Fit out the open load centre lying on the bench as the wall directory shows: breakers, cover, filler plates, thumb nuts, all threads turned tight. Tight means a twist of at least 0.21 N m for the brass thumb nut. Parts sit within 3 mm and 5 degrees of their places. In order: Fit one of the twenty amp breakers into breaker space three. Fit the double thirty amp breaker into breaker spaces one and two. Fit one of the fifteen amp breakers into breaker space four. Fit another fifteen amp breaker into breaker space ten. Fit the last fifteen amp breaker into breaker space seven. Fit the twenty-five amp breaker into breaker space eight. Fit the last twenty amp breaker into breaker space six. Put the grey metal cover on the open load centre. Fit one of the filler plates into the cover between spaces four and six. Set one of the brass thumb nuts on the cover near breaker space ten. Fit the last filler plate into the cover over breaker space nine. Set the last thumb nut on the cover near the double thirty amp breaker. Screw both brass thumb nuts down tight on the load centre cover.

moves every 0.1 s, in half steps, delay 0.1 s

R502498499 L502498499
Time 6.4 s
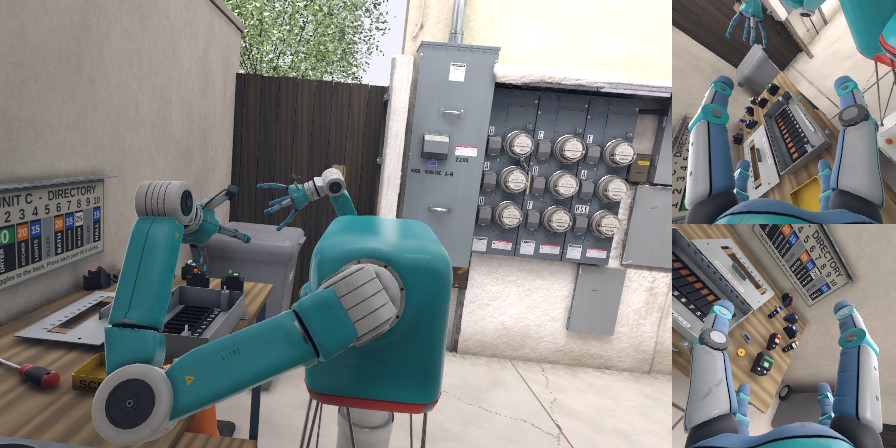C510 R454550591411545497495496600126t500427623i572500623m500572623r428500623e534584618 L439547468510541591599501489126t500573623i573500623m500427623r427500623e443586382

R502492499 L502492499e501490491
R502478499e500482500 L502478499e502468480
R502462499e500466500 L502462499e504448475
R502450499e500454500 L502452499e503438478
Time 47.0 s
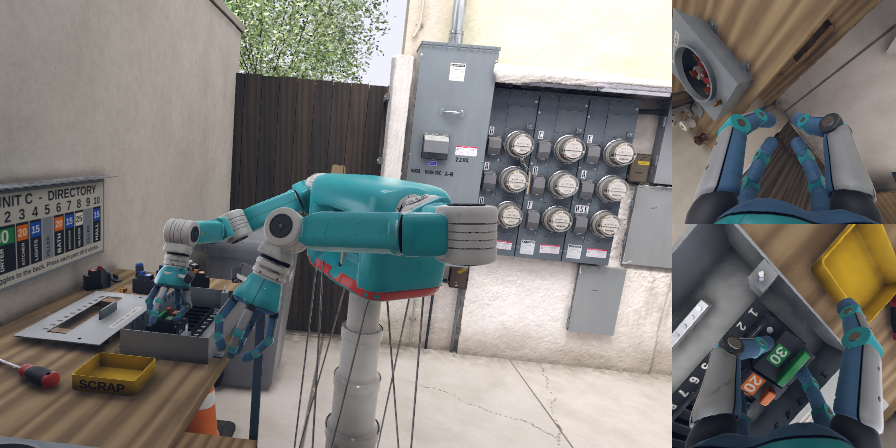C510 R407611505497594467400499506037t500477622i575500622m500527622r417500619e426567593 L465583418467590472500530595027t500521623i521500623m500480623r479500623e553527419

Rt500499500m500501500
Rt500498500m500502500
Rt500497500m500503500
Rr501500501
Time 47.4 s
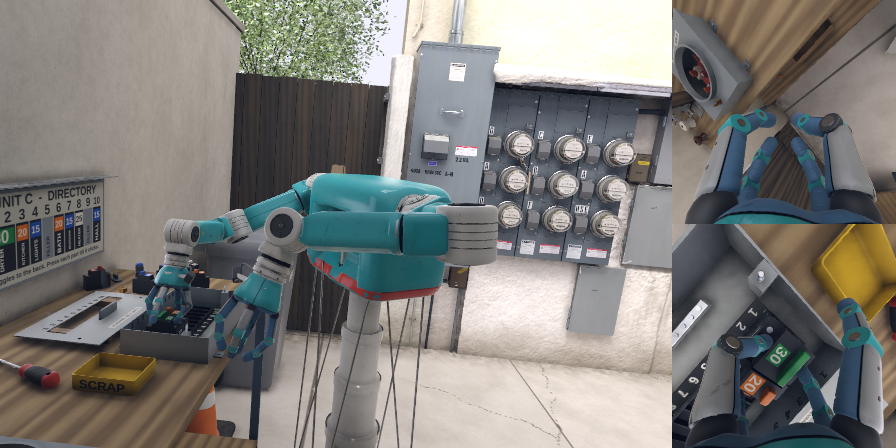C510 R407611505497594467400499506042t500474622i575500622m500530623r417500619e426567593 L465583418467590472500530595027t500521623i521500623m500480623r479500623e553527419

Rt500497500i501500499m500502500r500500501
Rt500497500i509500496m500501500r495500497
R502496500t500497501i512500494m500501500r491500493
R502488500t500497501i514500492r493500495
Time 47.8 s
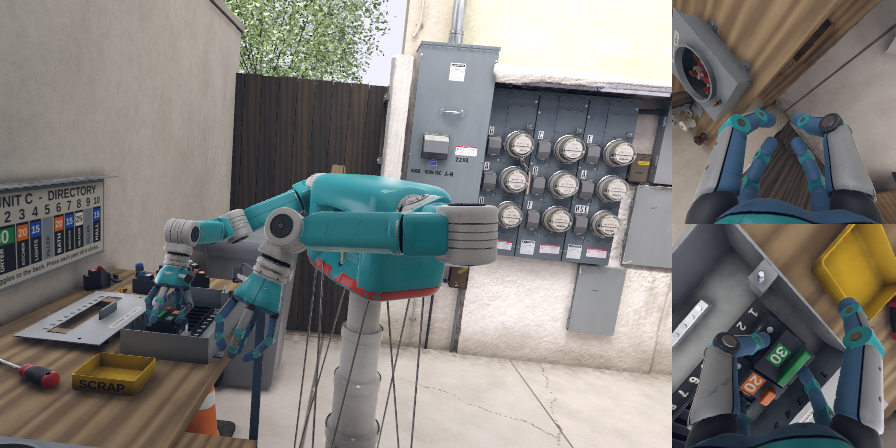C510 R407611505497594467400499506048t500470622i580500620m500532623r415500618e426567593 L465583418467590472500530595027t500521623i521500623m500480623r479500623e553527419

R502478500i511500492r495500496
R502470502i509500493r491500493
R502470502i506500495r493500494
R502478502r493500494
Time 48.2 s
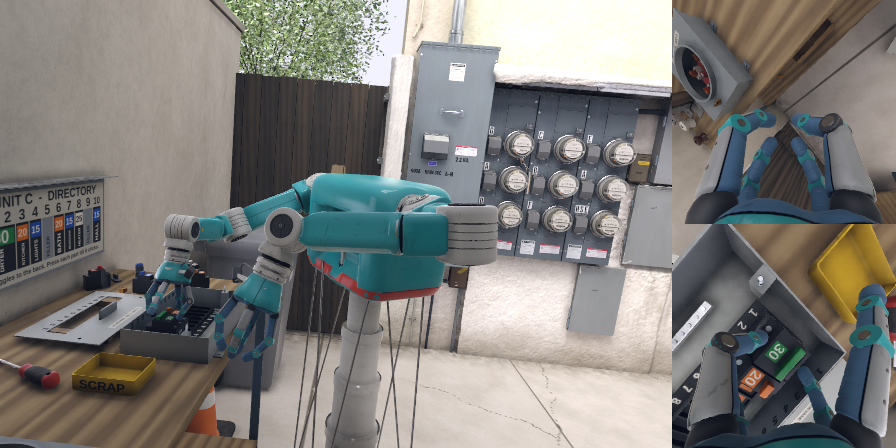C510 R407607505497594467400499506051t500468623i593500611m500532623r409500613e425565593 L465583418467590472500530595027t500521623i521500623m500480623r479500623e553527419

R500488500i502500498r497500497
R500494500r497500497
Ri501500499r497500497
hold
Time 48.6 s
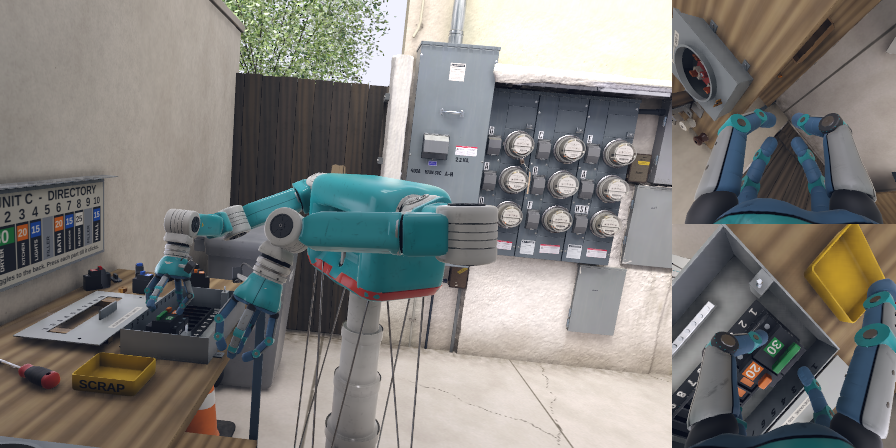C510 R407605505497594467400499506051t500468623i596500609m500532623r407500612e424564593 L465583418467590472500530595027t500521623i521500623m500480623r479500623e553527419

Rr497500497
R502494502t500498500m500502500
R500480504500502500500
R499466512500506502500
R490470533500514506500e490502529
R480482560501526508500e488514551
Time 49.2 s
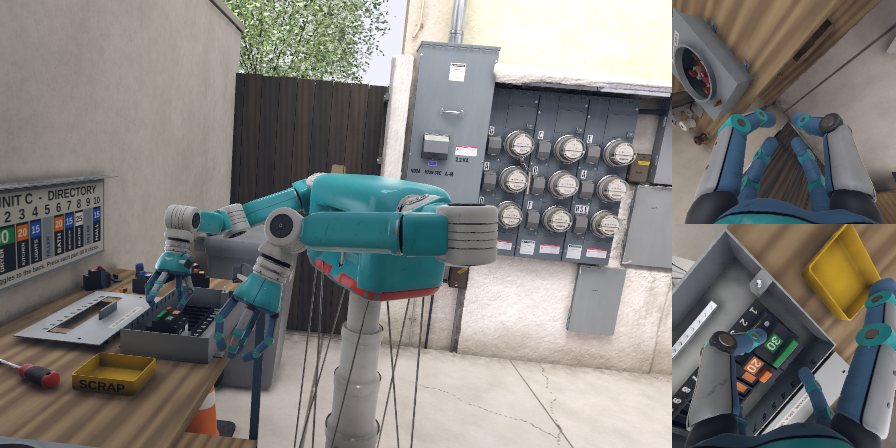C510 R407601506496594467400499508054t500466623i596500608m500534623r408500612e423563594 L465583418467590472500530595027t500521623i521500623m500480623r479500623e553527419

R472492586501536510500e485518575
R467494603499544512500e488520589
R464496613497548510500e495520595
R460496617495548508500e499518596
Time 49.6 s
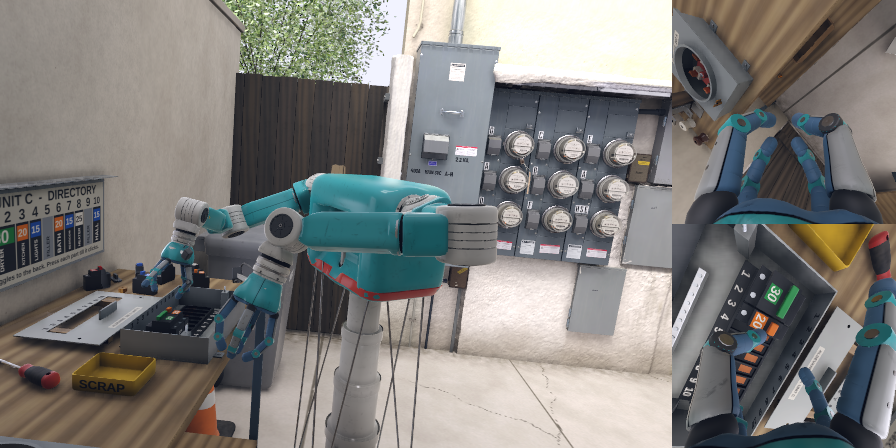C510 R399599526479593471408491537055t500466623i596500608m500534623r408500612e421567614 L465583418467590472500530595027t500521623i521500623m500480623r479500623e553527419

R458498617494548504500e505514596 L502498502
R460498617494548500500e510510592
R460496617494548500500e514506587
R458498619494548498500e518504585
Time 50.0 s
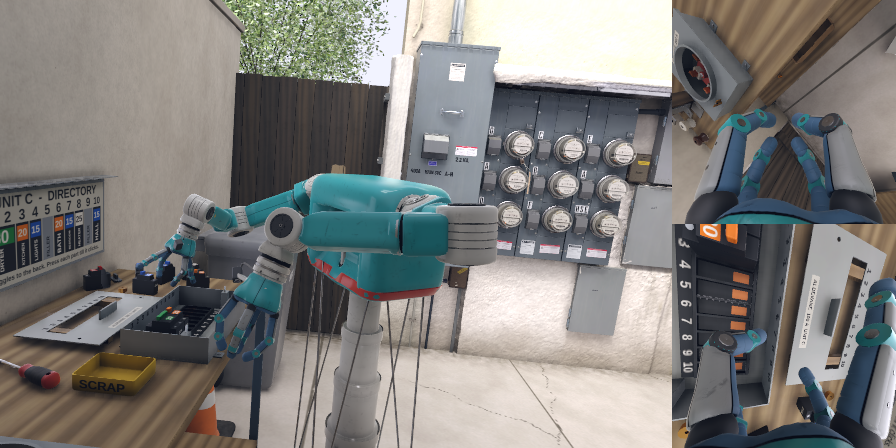C510 R390599552467592477427491568055t500466623i596500608m500534623r408500612e422570635 L465583418467590472500530595027t500521623i521500623m500480623r479500623e553528419

R458498619494548496500e522500581
R458496617494548496500e523496575
R458496617494548496500e525492568
R458498617496548494500e524490562
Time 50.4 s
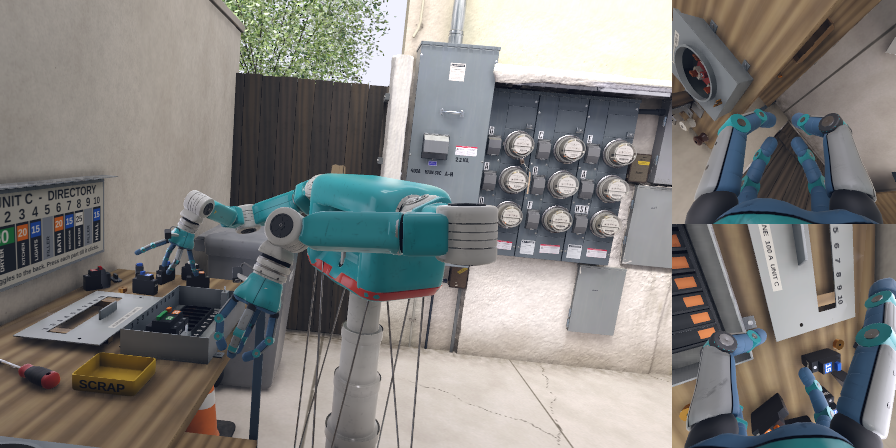C510 R380599578463592486456496590055t500466623i596500608m500534623r408500612e427569652 L465583418467590472500530595027t500521623i521500623m500480623r479500623e553527419

R458498617496548494500e524488558
R458496617496546494500e522486551
R460496615498546494500e519484543
R461496609500546494500e514484531
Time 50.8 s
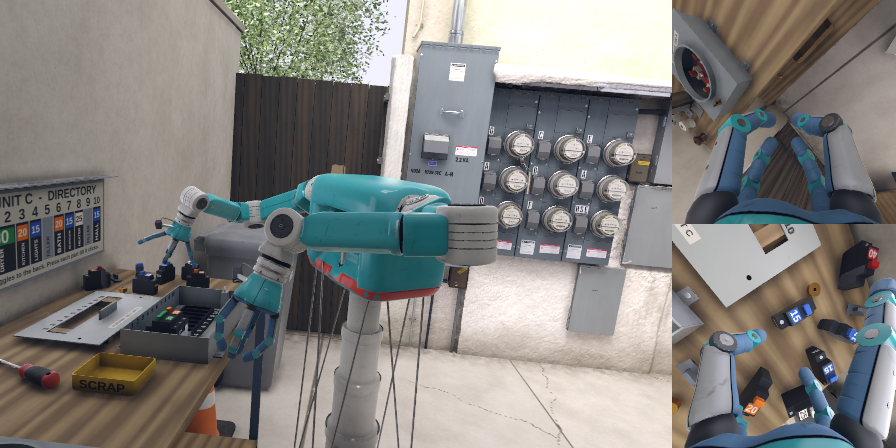C510 R370599604464593496491501600055t500466623i596500608m500534623r408500612e432566663 L465583418467590472500530595027t500521623i521500623m500480623r479500623e553528419

R465496597500540496500e510486523
R470500582500534498500e507492516
R478512562502526498500
R487522543502518498500
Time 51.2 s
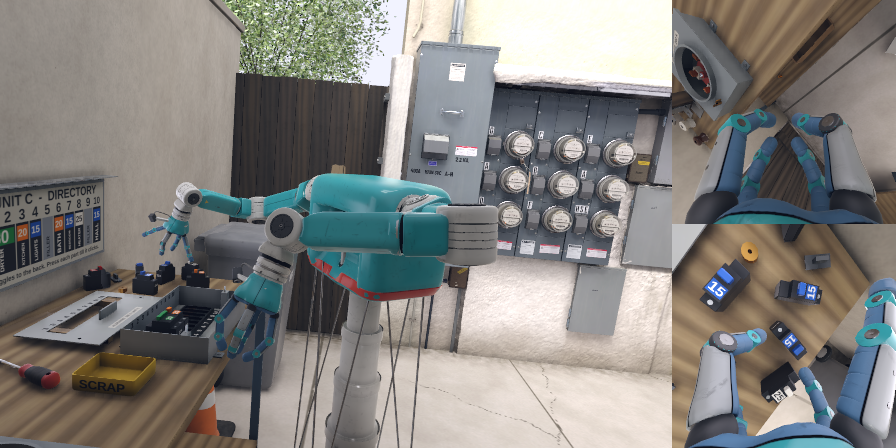C510 R362600624467594506520501598055t500466623i596500608m500534623r408500612e434564666 L465583418467590472500530595027t500521623i521500623m500480623r479500623e553527419

R494526523502510500500
R499522508
R500512500
hold
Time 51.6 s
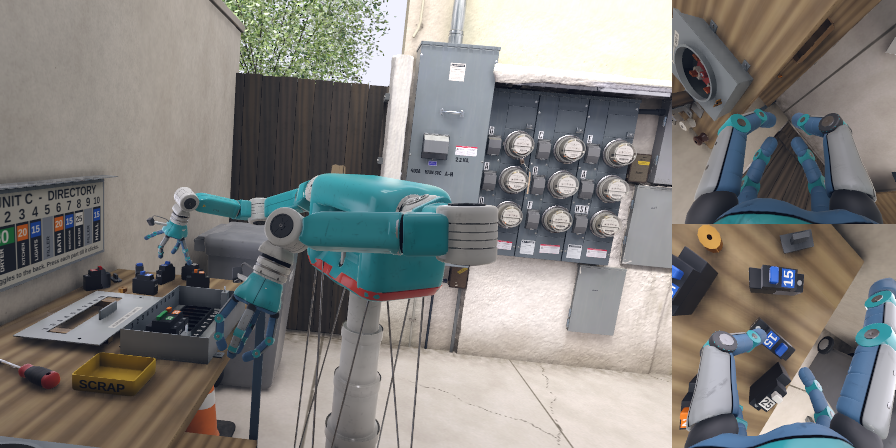C510 R361605628469595509526500597055t500466623i596500608m500534623r408500612e435565667 L465583418467590472500530595027t500521623i521500623m500480623r479500623e553527419

hold
R502496500
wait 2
R500506500
R500518500
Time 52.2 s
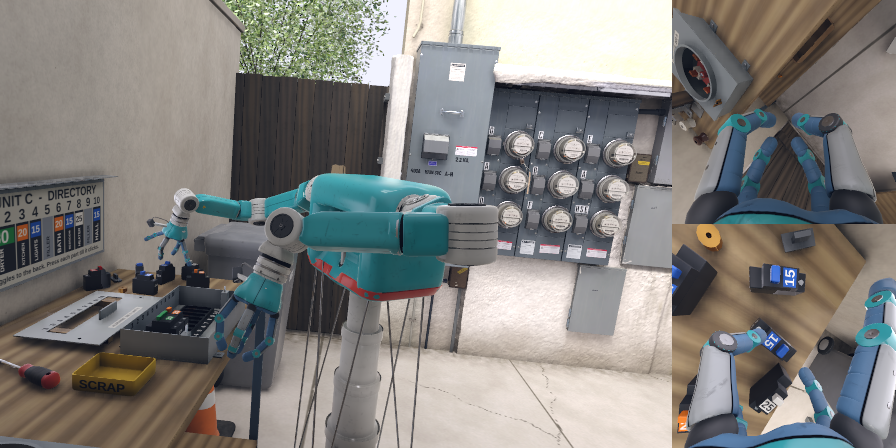C510 R361605628468594509526500597055t500466623i596500608m500534623r408500612e435565667 L465583418467590472500530595027t500521623i521500623m500480623r479500623e553527419

R502530498
R502532498
R500528500
R500520500
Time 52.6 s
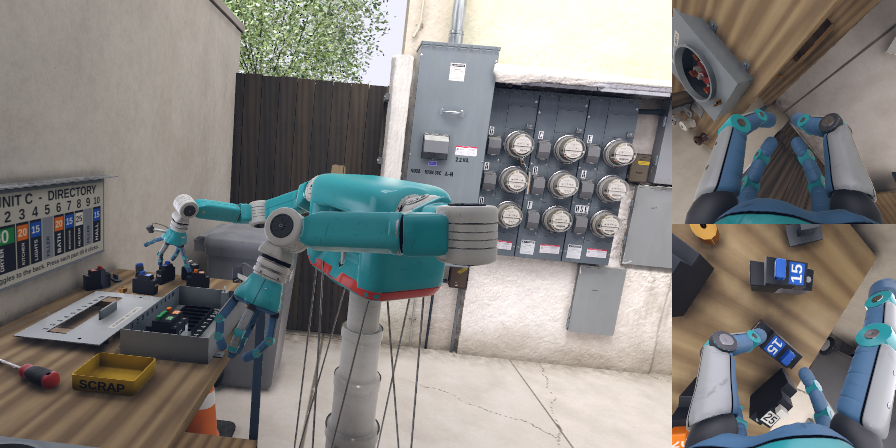C510 R361611627469595509526500597055t500466623i596500608m500534623r408500612e435568666 L465583418467590472500530595027t500521623i521500623m500480623r479500623e553527419

R502510500
R502504500
R500500500
hold
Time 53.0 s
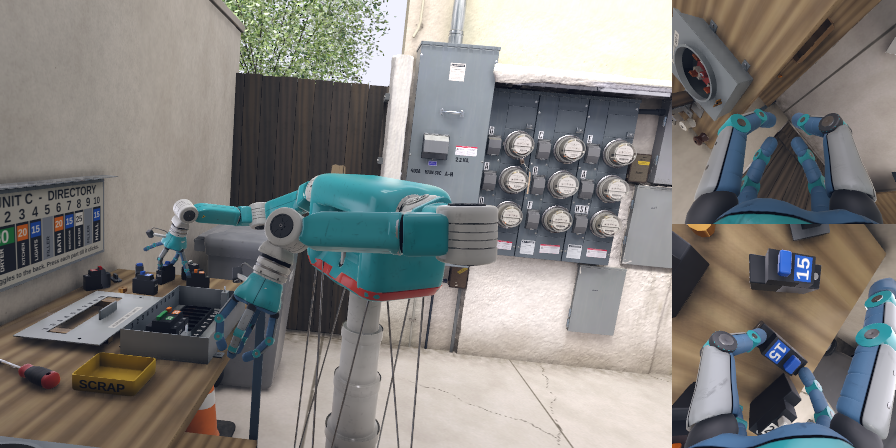C510 R361615627468595509526500597055t500466623i596500608m500534623r408500612e436569665 L465583418467590472500530595027t500521623i521500623m500480623r479500623e553527419

hold
Rt500504500m500496500r496500496
Rt500511500m500489500
Rt500509498i499500501m500487497r497500497
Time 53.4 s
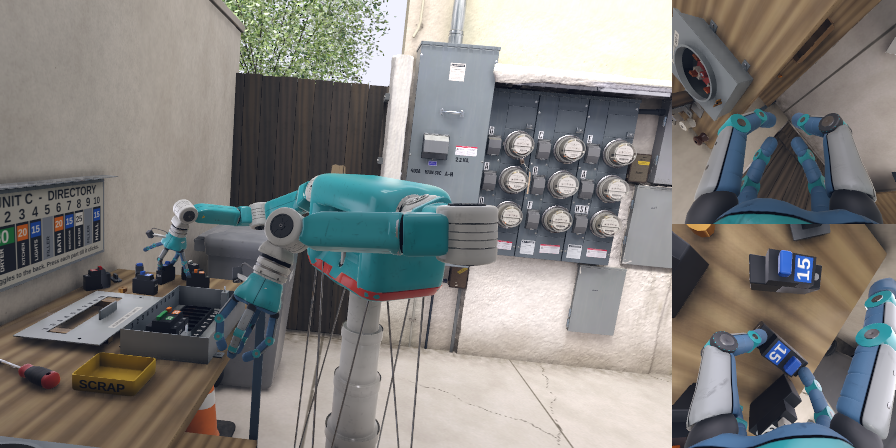C510 R361615627468595509526500597047t500470623i596500608m500530623r408500612e436569665 L465583418467590472500530595027t500521623i521500623m500480623r479500623e553527419

Rt500502500i501500500m500498500r496500496
Rt500508497i499500501m500489496r496500497
Rt500522490i496500504m500471486r498500499
Rt500532480i494500505m500458470r502500501
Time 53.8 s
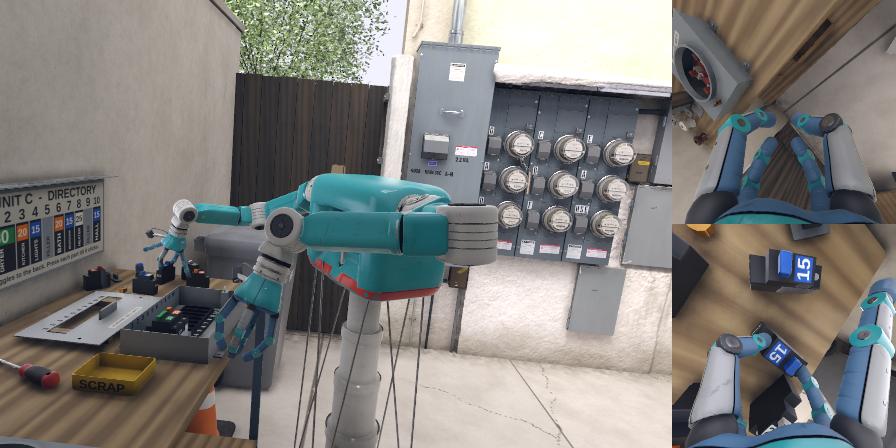C510 R361615627468595509526500597040t500473623i595500609m500527623r407500611e436569665 L465583418467590472500530595027t500521623i521500623m500480623r479500623e553527419

Rt500533479i494500505m500457467r505500504
Ri494500504r505500504
Ri495500504r503500502
Ri495500503r503500502
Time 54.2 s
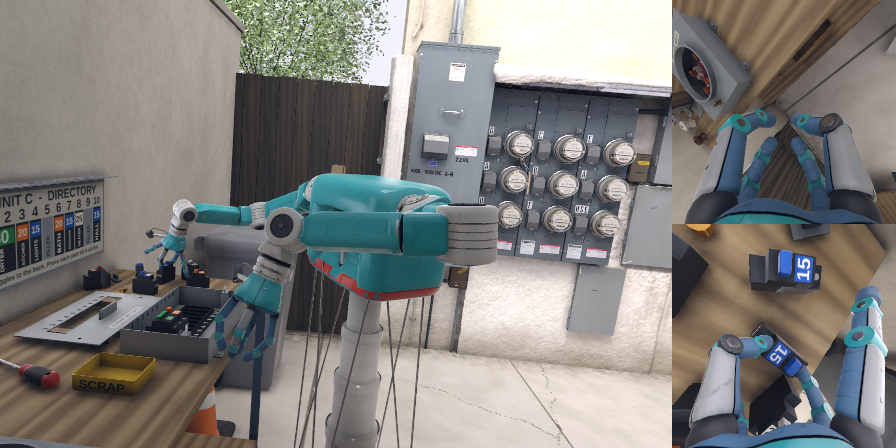C510 R361615627468595509526500597037t500475622i587500616m500526622r413500616e436569665 L465583418467590472500530595027t500521623i521500623m500480623r479500623e553527419

Ri495500503
Ri497500502m500457467r503500502
R502494500t500531480i496500502
R502480500500498500500
R504462496
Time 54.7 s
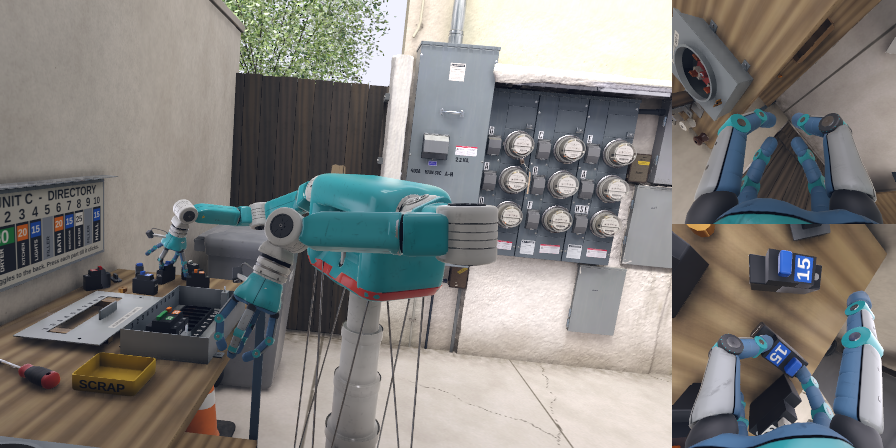C510 R361615627469595509526500597037t500475622i582500619m500526622r416500618e435568665 L465583418467590472500530595027t500521623i521500623m500480623r479500623e553527419

R511446479498490500500i497500501
R519434463498482500500i497500502
R526420448500474502500i496500502e488482497
R531414434500468504500
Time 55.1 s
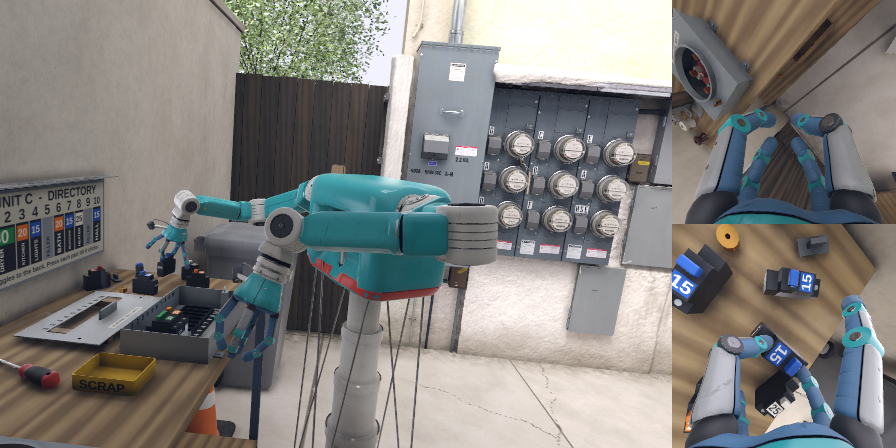C510 R363603621467594505516500599037t500475622i578500621m500526622r417500619e433564666 L465583418467590472500530595027t500521623i521500623m500480623r479500623e553528419

R538424419500462504500i499500500
R542436409502456504500
R545462399504452504500i499500500
R549484392506450504500e477508456
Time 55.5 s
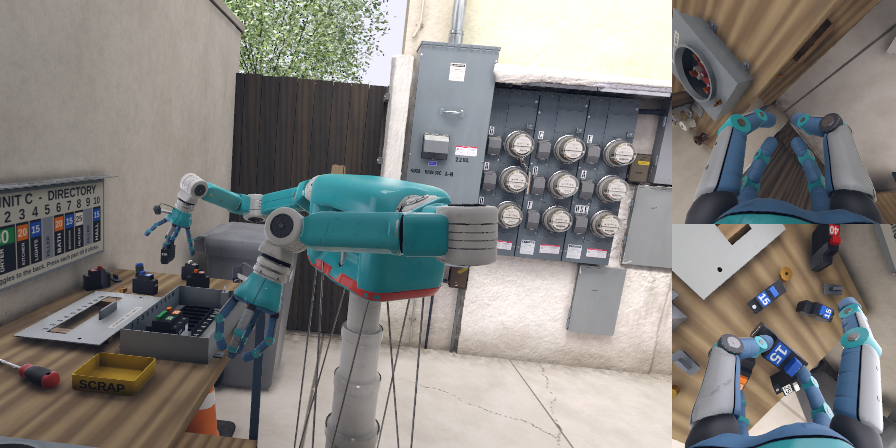C510 R372588603464593496485499599037t500475622i576500622m500526622r417500619e429561661 L465583418467590472500530595027t500521623i521500623m500480623r479500623e553528419

R550496390506448504500e476512448
R550496390508448503500e476512442
R550498390508448503500
R550498390506448504500
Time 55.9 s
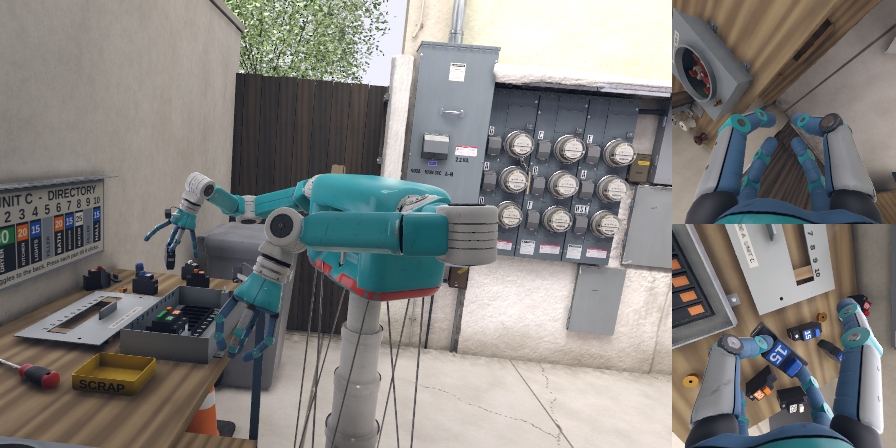C510 R383587579465593487449493586037t500475622i575500622m500526622r417500619e423563648 L465583418467590472500530595027t500521623i521500623m500480623r479500623e553527419

R550496390506448502500
R548496390506448500500
R549496390506448498500e484502417
R549496392504448496500e490502414
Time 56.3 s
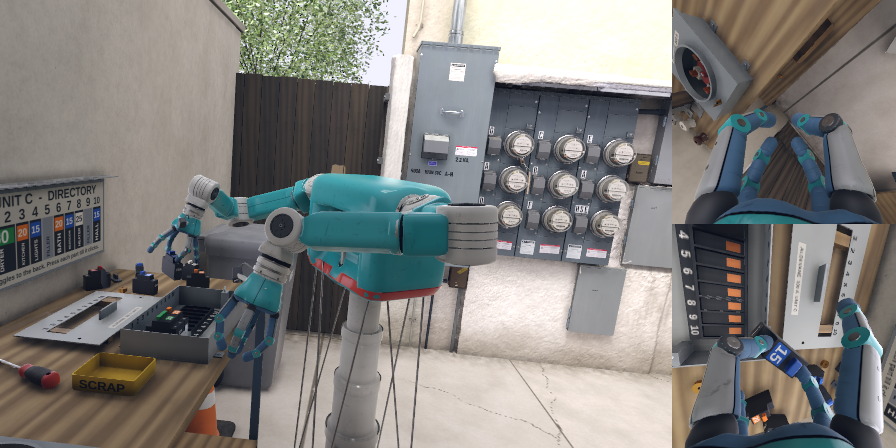C510 R392587558469593479423489563037t500475622i575500622m500526622r417500619e419562636 L465583418467590472500530595027t500521623i521500623m500480623r479500623e553527419

R547496398502448494500
R542496407499452492500
R536496419497458492500
R531498432495466492500
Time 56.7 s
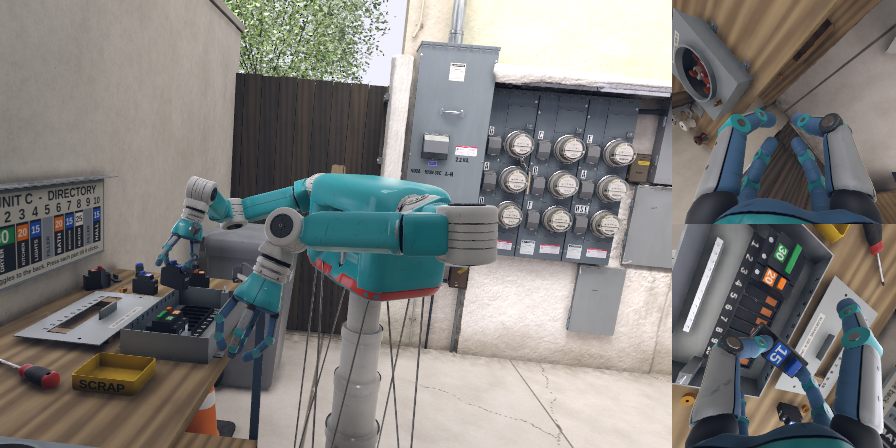C510 R403587533485594471403492525037t500475622i575500622m500526622r417500619e418561615 L465583418467590472500530595027t500521623i521500623m500480623r479500623e553527419

R524506448495474492500
R517514463498480494500
R511518481498488498500
R504518496
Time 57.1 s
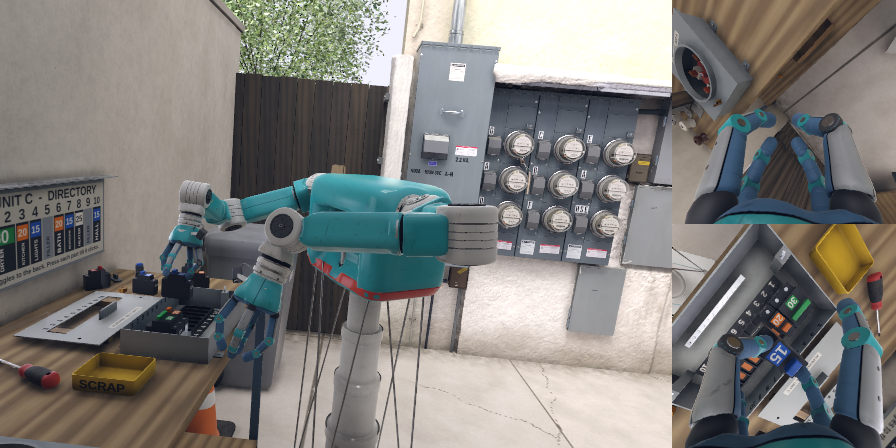C510 R408589522496594467400498506037t500475622i575500622m500526622r417500619e419561608 L465583418467590472500530595027t500521623i521500623m500480623r479500623e553527419

R502510502
hold
hold
hold
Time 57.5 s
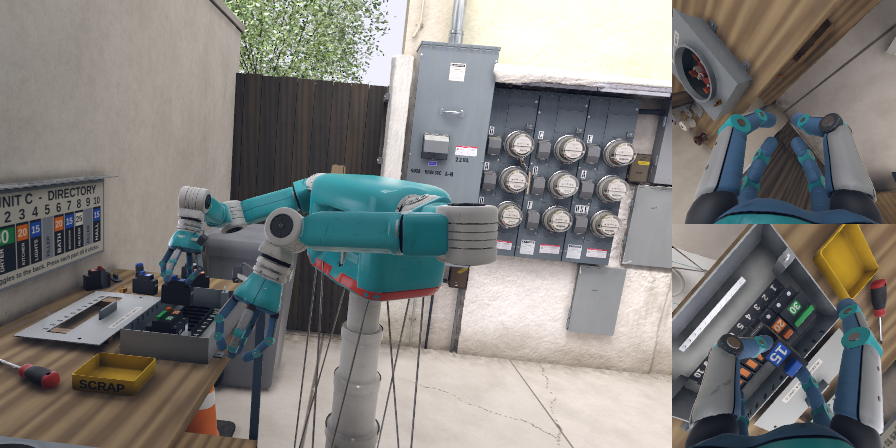C510 R408592522496594466400497506037t500475622i575500622m500526622r417500619e419562609 L465583418467590472500530595027t500521623i521500623m500480623r479500623e553527419

hold
R500508502498500496500e506516502
R498522504498500494500
R498540504
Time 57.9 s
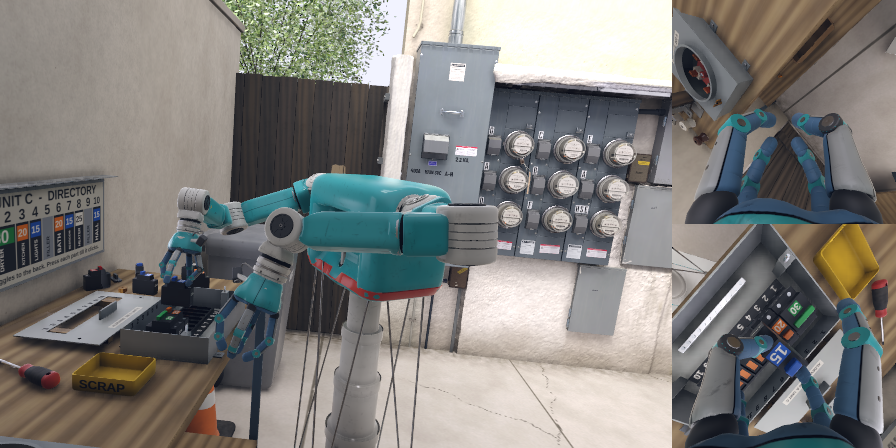C510 R408594522497594465400499506037t500475622i575500622m500526622r417500619e420564609 L465583418467590472500530595027t500521623i521500623m500480623r479500623e553527419

R500548502
R502552502
R502546502
R502538502
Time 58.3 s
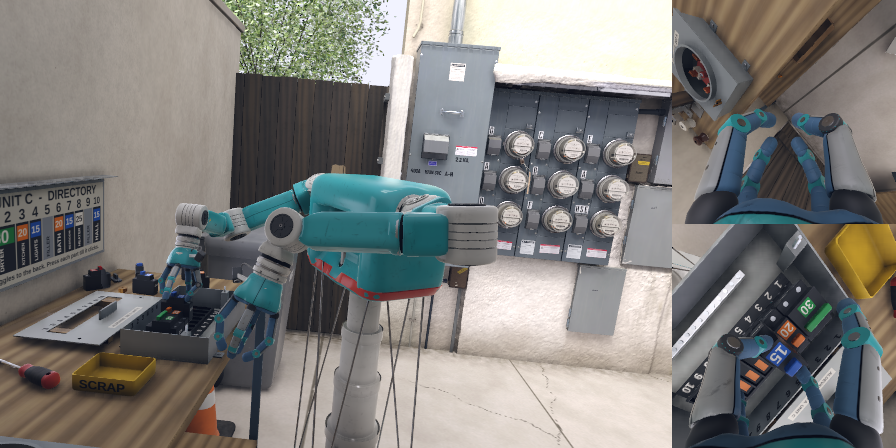C510 R408604522498594465400500506037t500475622i575500622m500526622r417500619e422569610 L465583418467590472500530595027t500521623i521500623m500480623r479500623e553527419

R502530500
R500526502
R502526502
R502528502
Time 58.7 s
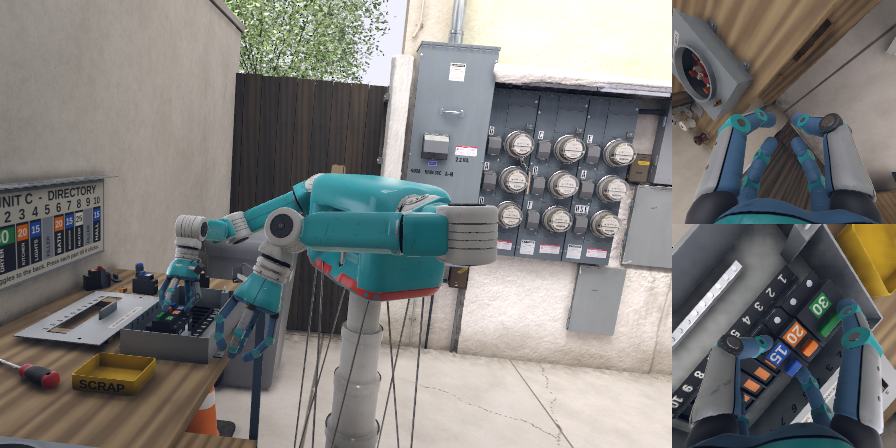C510 R408611522498593464400500506037t500476622i575500622m500526622r417500619e423572611 L465583418467590472500530595027t500521623i521500623m500480623r479500623e553527419

R502536504t500530482
R502538504t500531480m500457468
R500540502
R500540502
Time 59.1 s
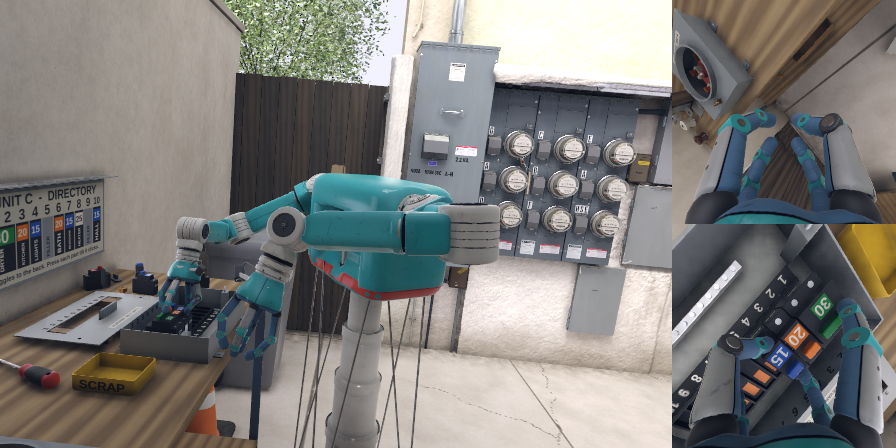C510 R408612522497593463400500506037t500477620i575500622m500528621r417500619e424573612 L466583418467590472500530595027t500521623i521500623m500480623r479500623e553527419

hold
Rt500529482m500456469
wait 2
R500528504
R500516502e506510496
R500502502
R500492502
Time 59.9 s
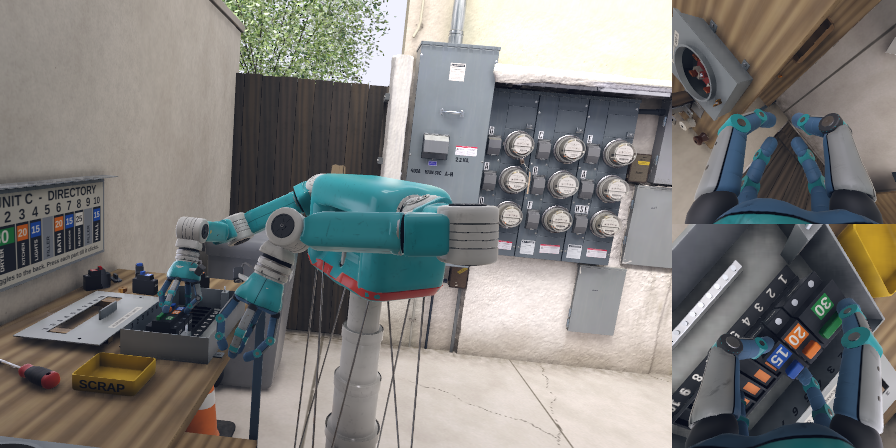C510 R408612522498593464400500506037t500477620i575500622m500527621r417500619e424573611 L465583418467590472500530595027t500521623i521500623m500480623r479500623e553528419

R500488502
R502488502
R502488502
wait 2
R502494500
R502498500t500525486m500465479
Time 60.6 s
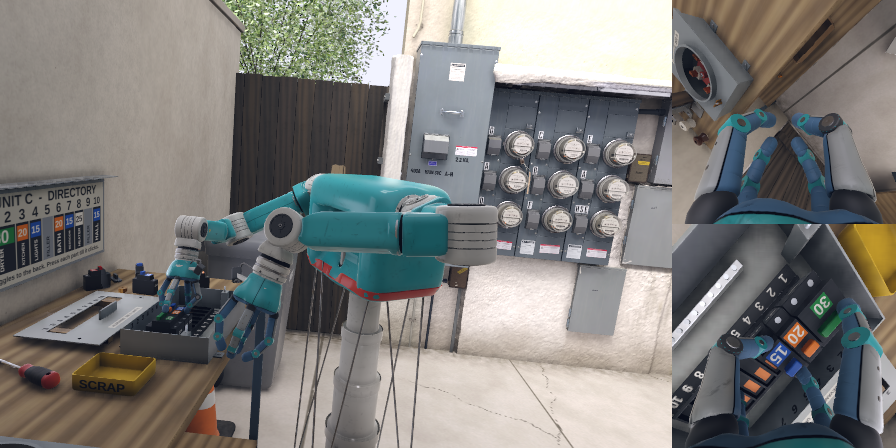C510 R408611522498594465400500506037t500476621i575500622m500527622r417500619e423572611 L465583418467590472500530595027t500521623i521500623m500480623r479500623e553527419

R502498502t500509497m500486496
Rt500499500m500501500
Rt500498500m500502500
Rt500498500m500502500
hold
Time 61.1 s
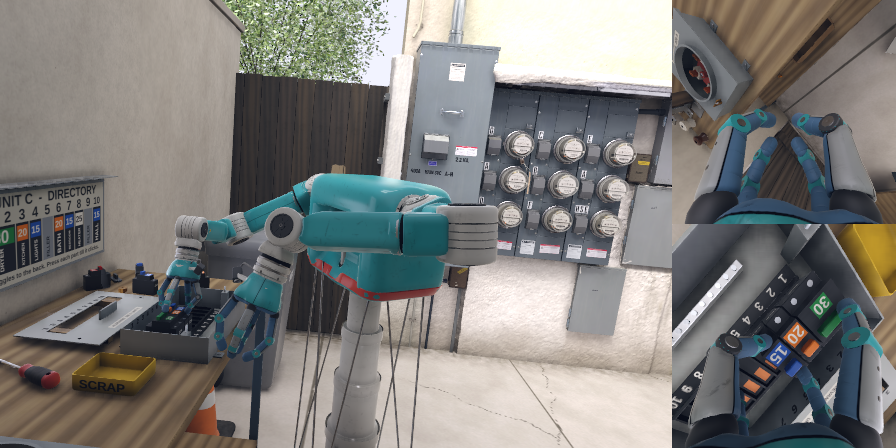C510 R408611522498594465400500506043t500473622i575500622m500530622r417500619e423572611 L465583418467590472500530595027t500521623i521500623m500480623r479500623e553527419

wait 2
R502496500
R502488500
R502478502
R502470502
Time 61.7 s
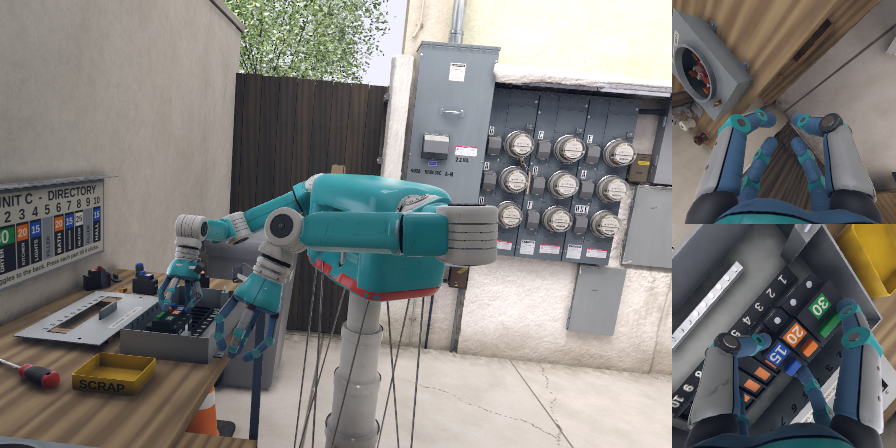C510 R408609522498594465400500506044t500472622i575500622m500530622r417500619e423572611 L465583418467590472500530595027t500521623i521500623m500480623r479500623e553528419

R502470500t500499500i504500498r498500498
R502478500t500497500i512500493m500501500r493500495
R500488502t500496501i514500492m500502500r490500493
R500492502i512500493r490500493
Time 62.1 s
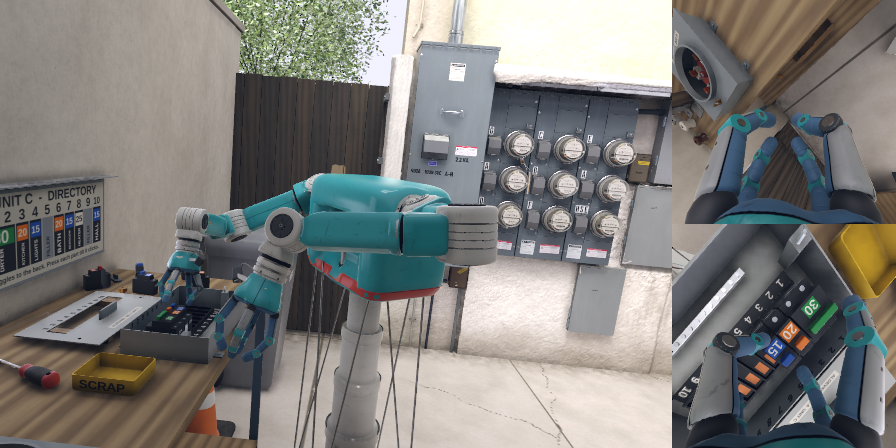C510 R408605522498594465400500506047t500470622i584500617m500531622r411500615e422570611 L465583418467590472500530595027t500521623i521500623m500480623r479500623e553528419

Rt500498501i508500495m500502501r493500494
Ri507500495
R502498500t500499500i506500495r497500497
R502496500t500498500m500502500r498500498
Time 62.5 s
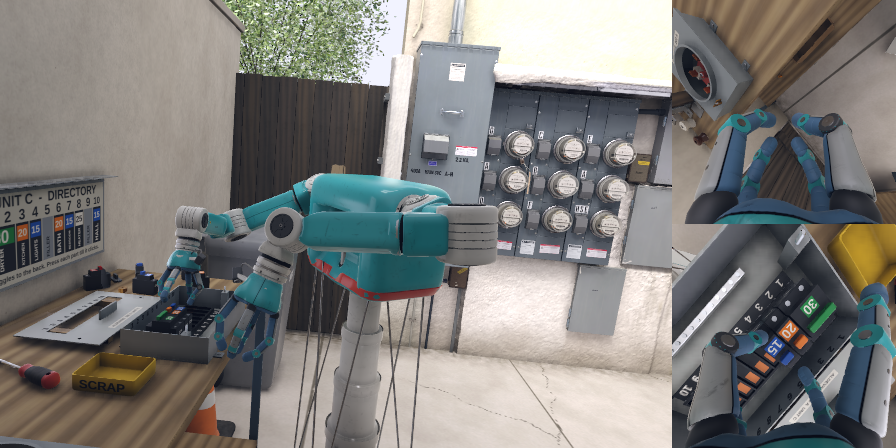C510 R408605522498594465400500506051t500468623i594500611m500533623r407500611e422569611 L465583418467590472500530595027t500521623i521500623m500480623r479500623e553528419

R500482502t500498500
R497468510500502502500
R482470531503510508500r498500498
R466482557505518516500e495496540
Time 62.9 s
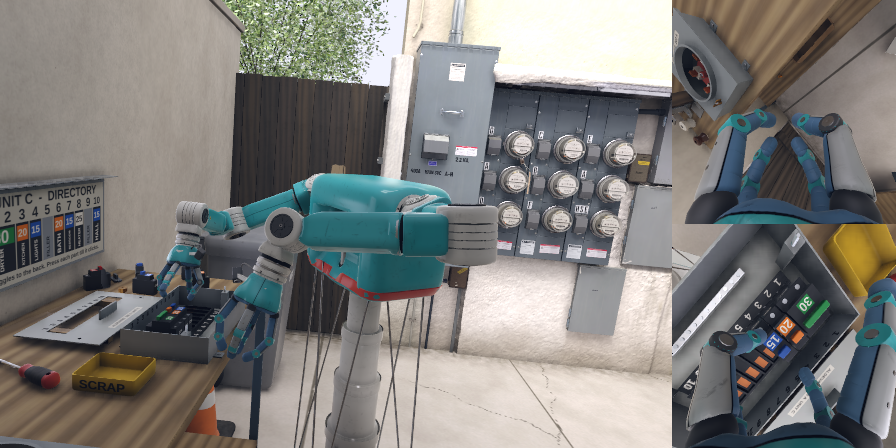C510 R406600525495594466400498509055t500466623i596500609m500534623r408500612e420567613 L465583418467590472500530595027t500521623i521500623m500480623r479500623e553528419

R451492580505524520500r496500496e496500560
R442496592506528522500e497498572
R437496601505528520500e499494576
R433494603505528516500e503490576
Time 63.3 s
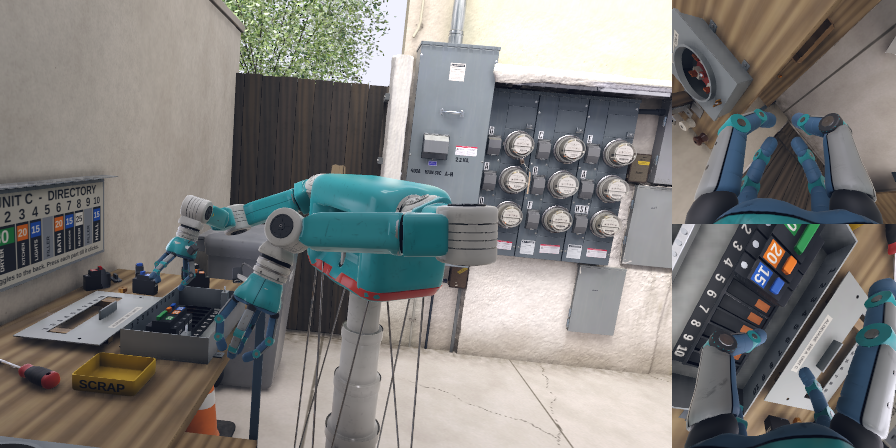C510 R393600544474593473406482528055t500466623i596500609m500534623r408500612e420567628 L465583418467590472500530595027t500521623i521500623m500480623r479500623e553528419

R433494603503528512500e507490572
R433496603503528510500e511490569
R433498605502528506500e513488565
R433496605500528504500e514486559
